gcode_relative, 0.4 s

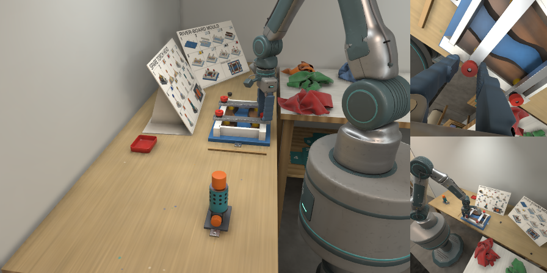R 294 -319 78, -1 1 -100, 32 -95 -1, 39. Base. Camera 355 831 598, 12 -87 -48, -99 -13 0

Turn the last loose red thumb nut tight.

G91 G1 X9.5 Y10.6 Z0.7 A-0.1 B-0.2 C48.8 S38.9
